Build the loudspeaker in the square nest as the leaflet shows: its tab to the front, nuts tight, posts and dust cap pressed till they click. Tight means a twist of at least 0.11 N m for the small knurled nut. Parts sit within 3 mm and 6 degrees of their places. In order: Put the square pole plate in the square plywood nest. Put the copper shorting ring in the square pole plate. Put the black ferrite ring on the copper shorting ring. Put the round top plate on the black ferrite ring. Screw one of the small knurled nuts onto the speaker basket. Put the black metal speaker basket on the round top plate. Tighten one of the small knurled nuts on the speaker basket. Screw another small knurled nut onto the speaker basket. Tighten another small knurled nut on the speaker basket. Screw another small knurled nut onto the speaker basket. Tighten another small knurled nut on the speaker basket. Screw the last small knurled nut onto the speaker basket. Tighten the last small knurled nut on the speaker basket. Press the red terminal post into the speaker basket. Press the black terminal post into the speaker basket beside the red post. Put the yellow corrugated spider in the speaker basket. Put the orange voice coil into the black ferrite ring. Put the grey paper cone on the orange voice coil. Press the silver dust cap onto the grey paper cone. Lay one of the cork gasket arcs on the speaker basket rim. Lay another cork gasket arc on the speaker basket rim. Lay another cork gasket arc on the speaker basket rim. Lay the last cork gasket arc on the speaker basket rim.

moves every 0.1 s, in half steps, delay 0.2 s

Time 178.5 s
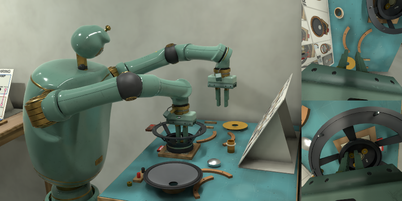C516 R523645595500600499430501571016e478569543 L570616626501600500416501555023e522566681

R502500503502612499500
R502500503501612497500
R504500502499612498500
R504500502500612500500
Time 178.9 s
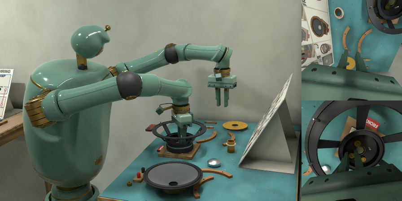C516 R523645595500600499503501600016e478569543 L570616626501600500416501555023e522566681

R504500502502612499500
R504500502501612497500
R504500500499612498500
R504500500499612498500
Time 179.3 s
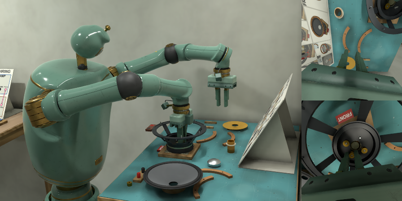C516 R523645595499600499568501573016e478569544 L570616626501600500416501555023e522566681

R504500500502612499500
R504500500502612499500
R503500498499612498500
R503500498499610498500
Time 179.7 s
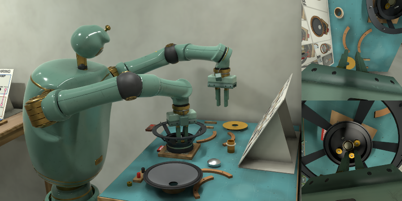C516 R523645595500600500600500500016e478569543 L570616626501600500416501555023e522566681

R503500498500604500500
R503500498500566500500
R502500499499526498500
hold
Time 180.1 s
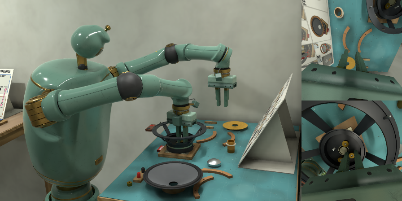C516 R524645595499600499571500429016e478570543 L570616626501600500416501555023e522566681

hold
R502500499500500500515
R502500499500500500503
hold
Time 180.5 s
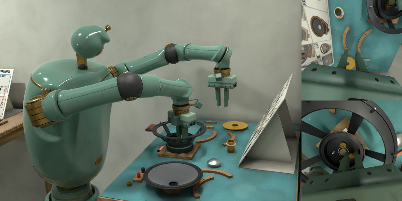C516 R524645595499600499569500428016e478570543 L570616626501600500416501555023e522566681

R502488499501492497500
R502476499501480497500
R499478498500442500500
R500488500500404500500
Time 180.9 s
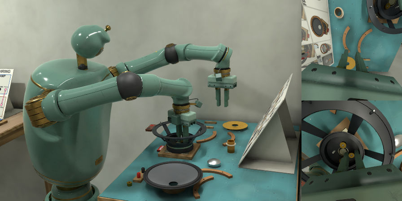C516 R524642595501600499574499432019e478568543 L570617626501600500416501555023e522566681

R499498503500384500500
R499500503500380500500
R498500501499380498500
R498502501499382498500
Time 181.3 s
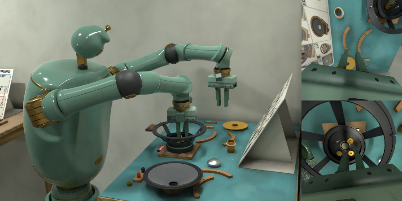C516 R524641595500600500600500502019e478567543 L570617626501600500416501555023e522566681

R498502501500380500500
R498502501500380500500
R497500499499380498500
R497500499499380498500
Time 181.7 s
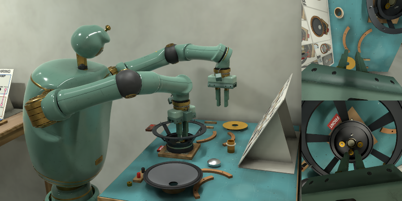C516 R524641595500600499554501584019e478567543 L570617626501600500416501555023e522566681

R497502499500380500500
R498502501500380500504
R498502501500380500500
R497500499500380500500
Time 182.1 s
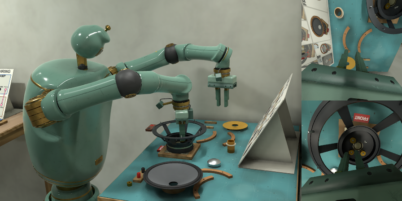C516 R524641595500600499481501598023e478567543 L570617626501600500416501555023e522566681

R497500499500382500500
R499500498500380500500
R499502498500380500500
R499502498500380500500
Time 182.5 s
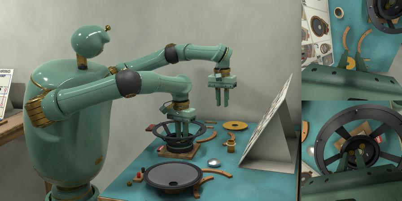C516 R524641595500600499408500539023e478567543 L570616626501600500416501555023e522566681

R497502499500380500500
R500500500500382500500
R500502500500380500500
R500508500500386500500
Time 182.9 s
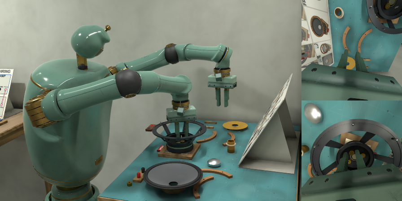C516 R524641595500600499411500454023e477567543 L570616626501600500416501555023e522566681

R499518498500424500500
R500526500500462500500
R498520501
R498508501500498500477
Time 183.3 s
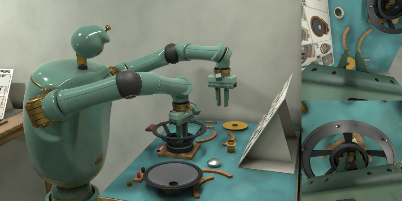C516 R524644595500600499442499418023e478569543 L570617626501600500416501555023e522566681

hold
hold
hold
R497502499500508500500
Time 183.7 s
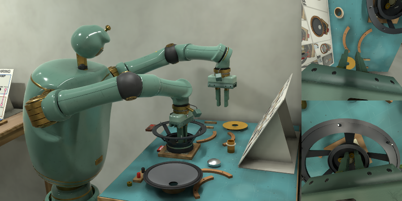C516 R524645595500600499442499418016e478569543 L570616626501600500416501555023e522566681

R497502499500546500500
R498502501500586500500
R498502501500606500500
R498502501500610500500
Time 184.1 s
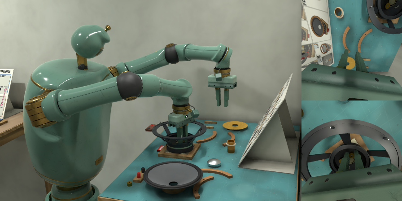C516 R524645595500600499419499441016e478569543 L570616626501600500416501555023e522566681

R498502501500612500500
R498502501500612500500
R499502503500612500500
R499502503500612500500
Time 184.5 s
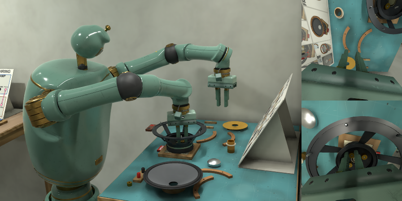C516 R523645595500600499404500528016e478570543 L570616626501600500416501555023e522566681

R499502503500612500500
R500502504500612500500
R502502503500612500500
R502502503502612499500
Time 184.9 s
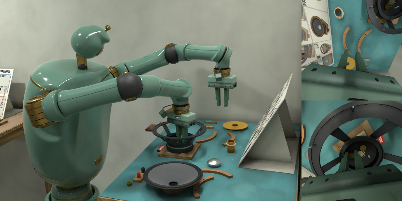C516 R523645595499600499454501589016e478570543 L570616626501600500416501555023e522566681

R502502503501612497500
R504502502499612498500
R504502502500612500500
R504502502500612500500
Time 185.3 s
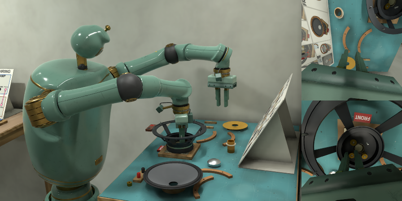C516 R523645595499600499533501594016e478570543 L570616626501600500416501555023e522566681

R504502502499612498500
R504502500499612498500e499496503
R504502500501612497500
R504502500502614499500
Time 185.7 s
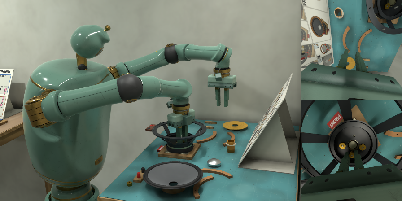C516 R523645595499600499592501540016e478571543 L570616626501600500416501555023e522566681

R504502500500612500500
R503502498500612500500
R503502498499610498500
R503502498499606498500
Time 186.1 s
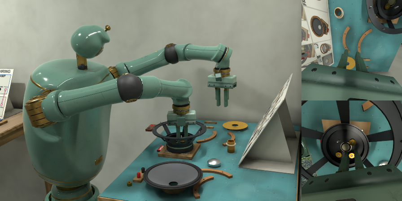C516 R524645595500600499592500461016e479571543 L570616626501600500416501555023e522566681

R503502498500568500500
hold
R502502499499504498500
hold
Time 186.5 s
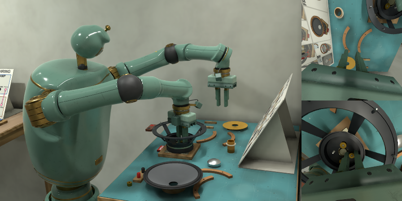C516 R524645595499600499569500428016e479571542 L570616626501600500416501555023e522566681

hold
R501502497499498498515
R501502497500498500503
R501500497
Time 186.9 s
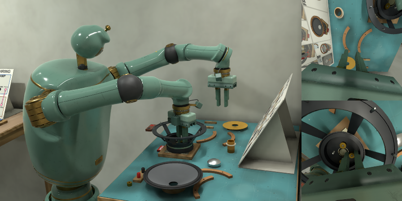C516 R524645595500600499569500428028e479571542 L570616626501600500416501555023e522566681

R501488497500494500500
R500476500499480498500
R500478500499442498500
R500488500500404500500
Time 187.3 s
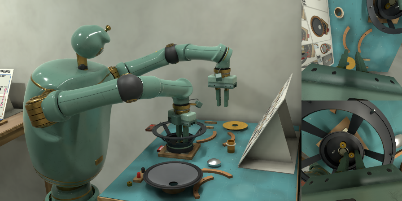C516 R524642595500600499577499436019e478570542 L570616626501600500416501555023e522566681

R499498503500386500500
R499502503500382500500
R498502501500380500500
R498500501500382500500
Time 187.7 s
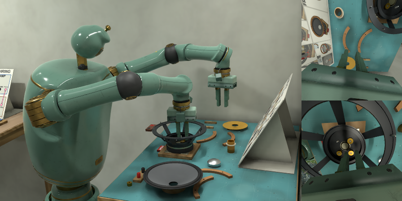C516 R524641595500600499599500513019e478568543 L570617626501600500416501555023e522566681

R498502501500380500500
R498502501500380500500
R497502499500380500500
R496500500500380500500
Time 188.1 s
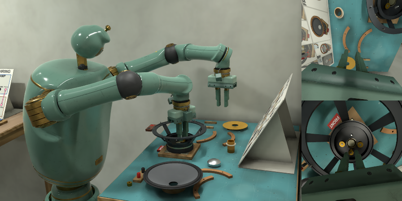C516 R524641595500600499554501584019e478568543 L570617626501600500416501555023e522566681

R496500500502380499500
R498502501502380499504
R499502498500382500500
R499502498499380498500
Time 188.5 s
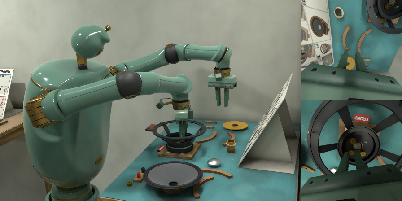C516 R524641595500600499481501598023e478568543 L570616626501600500416501555023e522566681

R497500499499382498500
R497500499500380500500
R499500498500380500500
R500502500500382500500
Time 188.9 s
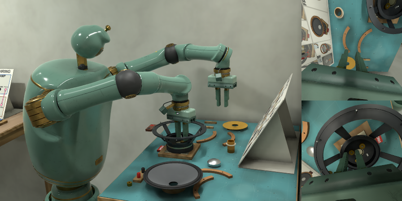C516 R523641595500600499412501548023e478567543 L570616626501600500416501555023e522566681

R500502500500380500500
R499502498500380500500
R499504498500380500500
R500506500500388500500
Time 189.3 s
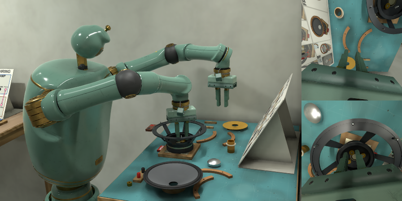C516 R523641595500600499407500464023e478567542 L570616626501600500416501555023e522566681

R500516500500422500500
R500526500500462500500
R498522501
R498508501500498500477
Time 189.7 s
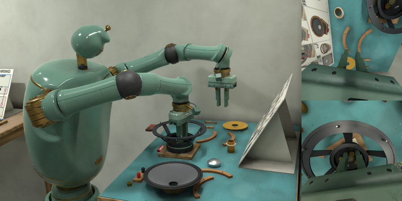C516 R524644594500600499442500419023e478569543 L570616626501600500416501555023e522566681

hold
hold
hold
R497500499500508500500
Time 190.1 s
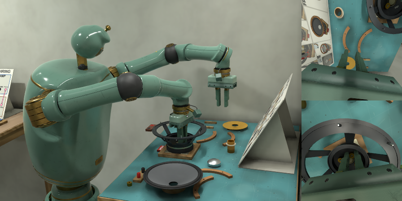C516 R524645594500600499442499418016e478570543 L570617626501600500416501555023e522566681

R497500499500546500500
R498500501500588500500
R498500501500608500500
R498500501500612500500
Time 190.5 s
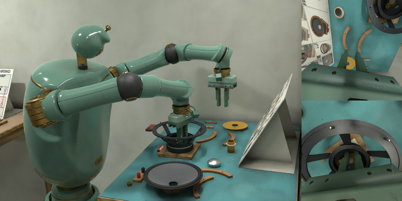C516 R524645594500600499414500449016e478570543 L570616626501600500416501555023e522566681

R498500501500612500500
R499500503500612500500
R499500503500612500500
R499500503500612500500
